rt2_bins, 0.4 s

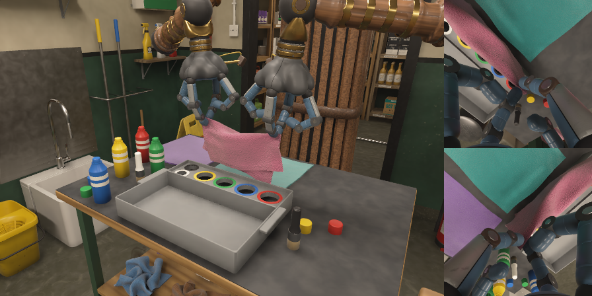R 559 -102 189, 0 12 -99, 100 0 0, 1, tips 0 1 172, 34 0 132, 1 21 181, -34 0 132. L 580 112 190, 0 -12 -99, -100 1 0, 0, tips 0 16 182, 35 0 132, 0 -3 172, -34 0 132. Base. Camera 1231 398 428, -77 -52 -37, -56 83 0

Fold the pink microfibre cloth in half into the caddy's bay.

0 128 128 128 128 128 128 255 128 128 128 128 128 128 128 128 128 128 128 128 128 128 128 128 128 128 255 128 128 128 128 128 128 128 128 128 128 128 128 128 128 128
